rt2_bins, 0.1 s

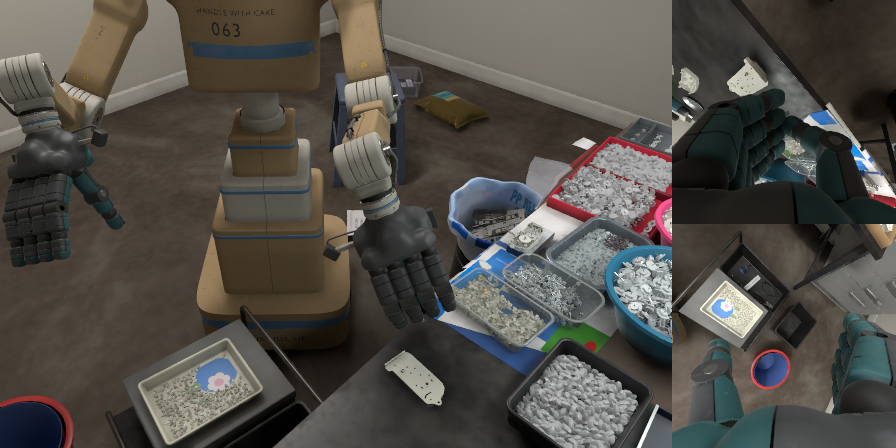R 643 -252 865, 43 22 -87, 89 -26 37, 156, tips 0 -96 181, 43 93 184, 14 93 184, -14 93 184, -43 93 184. L 758 339 793, 32 38 -87, -94 1 -35, 0, tips 0 10 178, 43 -9 182, 14 -9 182, -14 -9 182, -43 -9 182. Camera 1357 188 1457, -78 1 -63, 1 100 0

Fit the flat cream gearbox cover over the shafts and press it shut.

0 128 128 128 128 128 128 0 128 128 128 128 128 128 128 128 128 128 128 128 128 128 128 128 129 127 120 125 135 255 128 128 128 128 128 128 128 128 128 128 128 128 128 128 128
